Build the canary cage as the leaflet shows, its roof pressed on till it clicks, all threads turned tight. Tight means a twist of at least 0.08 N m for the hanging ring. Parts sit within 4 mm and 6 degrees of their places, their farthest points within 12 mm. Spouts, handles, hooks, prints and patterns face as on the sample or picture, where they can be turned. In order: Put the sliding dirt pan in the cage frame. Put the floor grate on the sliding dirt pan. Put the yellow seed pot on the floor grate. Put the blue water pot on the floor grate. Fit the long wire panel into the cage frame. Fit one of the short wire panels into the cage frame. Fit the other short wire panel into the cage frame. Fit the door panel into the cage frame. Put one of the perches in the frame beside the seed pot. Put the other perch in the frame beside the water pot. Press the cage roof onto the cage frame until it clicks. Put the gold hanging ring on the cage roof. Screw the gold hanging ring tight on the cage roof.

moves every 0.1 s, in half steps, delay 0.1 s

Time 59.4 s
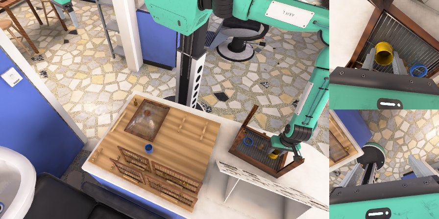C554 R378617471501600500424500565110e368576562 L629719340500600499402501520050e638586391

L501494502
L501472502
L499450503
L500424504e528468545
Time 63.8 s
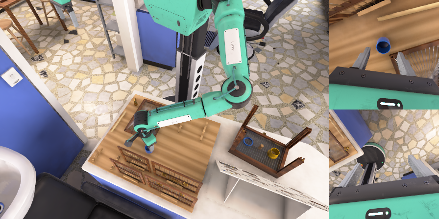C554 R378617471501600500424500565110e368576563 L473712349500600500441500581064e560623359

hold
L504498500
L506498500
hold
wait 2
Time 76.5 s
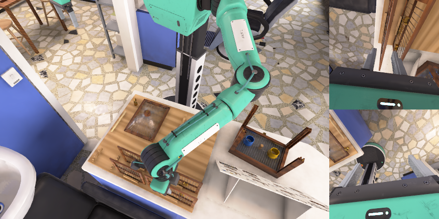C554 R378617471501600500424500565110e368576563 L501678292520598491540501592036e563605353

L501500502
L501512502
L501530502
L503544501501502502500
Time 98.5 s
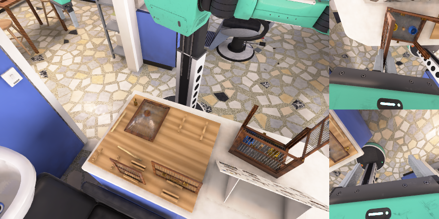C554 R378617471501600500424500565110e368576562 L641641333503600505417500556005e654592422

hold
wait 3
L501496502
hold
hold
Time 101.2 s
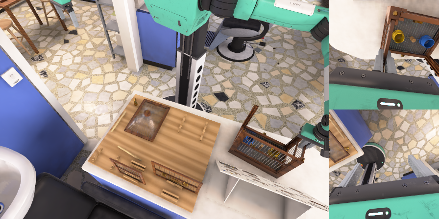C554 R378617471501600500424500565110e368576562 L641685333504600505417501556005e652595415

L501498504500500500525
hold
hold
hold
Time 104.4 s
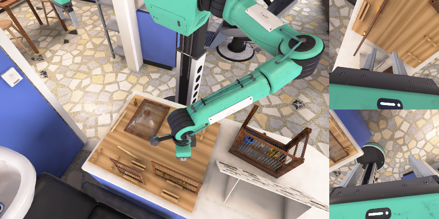C554 R378617471501600500424500565110e368576562 L504669318508600499504500600036e583583354

L391516492498524501500e389510480
L391516492499524503500e386510485
L393516491499524503500
L393516491498524501500
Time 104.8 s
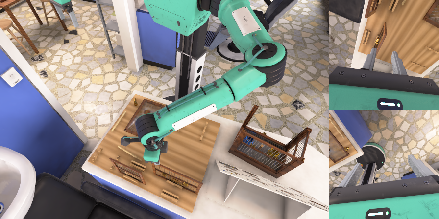C554 R378617471501600500424500565110e368576563 L482673316507600498520500598036e560586351

L393516491498522501500
L398516491500522500500
L406514492500520500500
L431514495498516501500
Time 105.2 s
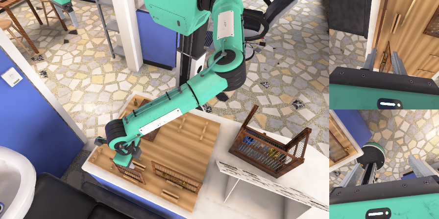C554 R378617471501600500424500565110e368576563 L460677314507600497536500593036e537592354

L460510497499510503500e444512516
L486504497e471508509
L499498498e484506504
L504500500498500501500
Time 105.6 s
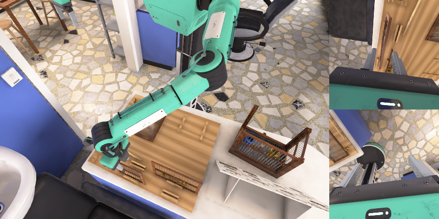C554 R378617471501600500424501565110e368576563 L454678314506600497540500592036e530594356

hold
L502500499
L504516499
L506534498
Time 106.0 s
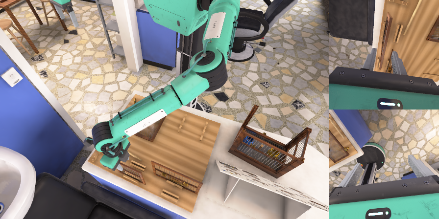C554 R378617471501600500424501565110e368576563 L454680313506600496540501591036e530595356

L506544500
L504546500498500501500
L503536501
L503526503
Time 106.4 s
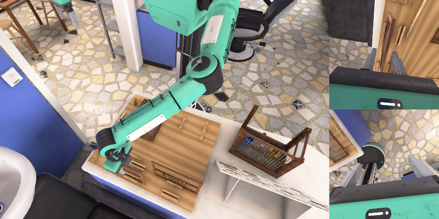C554 R378617471501600500424500565110e368576563 L454690313506600496540502591036e528601357

L503510501
hold
L503498501
L503498501500500500464
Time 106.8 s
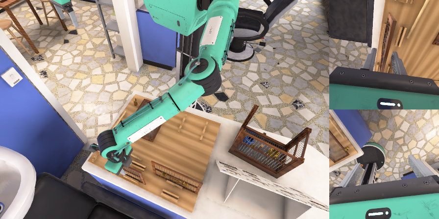C554 R378617471501600500424500565110e368576563 L454691313506600495540502591034e527602358

hold
hold
hold
L503498501
hold
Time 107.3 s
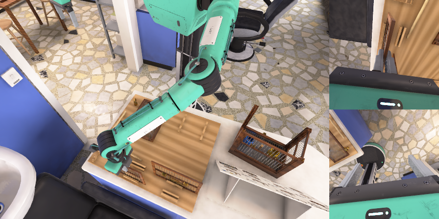C554 R378617471501600500424501565110e368576563 L454691313506600496540501591005e527602358

hold
hold
hold
L506498498
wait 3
L504478500
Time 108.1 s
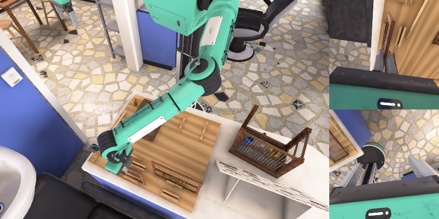C554 R378617471501600500424501565110e368576563 L454691313506600496540501591005e527602358

L504456500e504476494
L505438502e510464492
L509430505498498501500e513458490
L518414508500496500500e528452489
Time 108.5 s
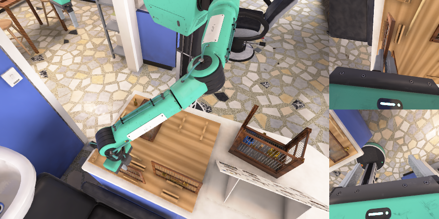C554 R378617471501600500424500565110e368576563 L455682313506600495540502592005e531594355

L525402509500494500500e536448488
L530396510500492500500e537446490
L530394512502492499500e536444494
L533396513502490499500
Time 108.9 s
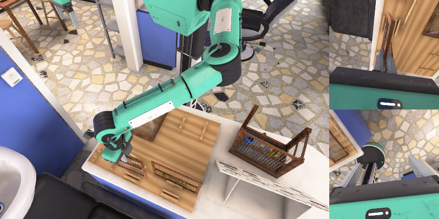C554 R378617471501600500424501565110e368576563 L460661315506600495536502593005e541581353

L541402516502488499500
L559420524500484500500
L579442531500478500500e577468498
L596466535500474500500e589474501
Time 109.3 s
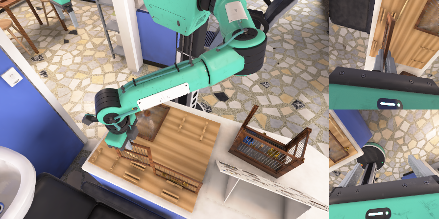C554 R378617471501600500424501565110e368576563 L470642319506600496526502597005e557572352

L604484539502472499500
L604492540502470499500
L604492540502470499500
L604492539502470499500
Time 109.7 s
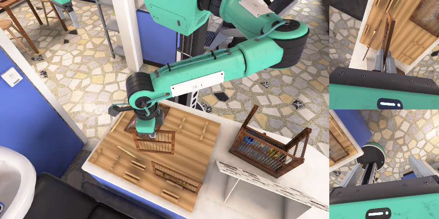C554 R378617471501600500424500565110e368576563 L494638328507600498502502600005e579571354

L604492539502470499500e596506526
L602492541500470500500e597506533
L602492541500470500500e592512537
L604492540502470499500
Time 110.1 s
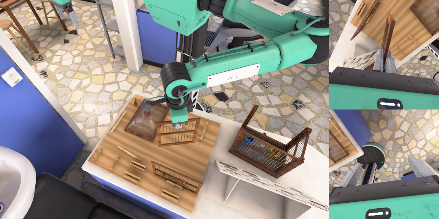C554 R378617471501600500424500565110e368576563 L513637335507600499483502598005e602573362

L604492539502470499500
L602492539501470497500
L602492539501470497500
L602492541500470500500
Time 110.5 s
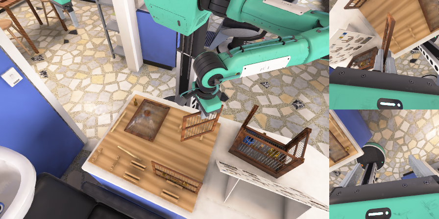C554 R378617471501600500424500565110e368576562 L535635344507600501461501592005e622580374

L602492541500470500500
L601492542500472500500
L600490540502472499500
L602490539501470497500e560554586
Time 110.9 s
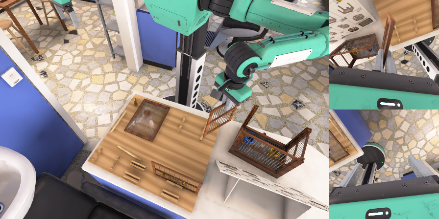C554 R378617471501600500424500565110e368576562 L556634352506600503442501582005e639590392

L602492539501470497500
L600492540500470500500e549538597
L600492540500472500500e546506600
L590494537502474499500e542486595
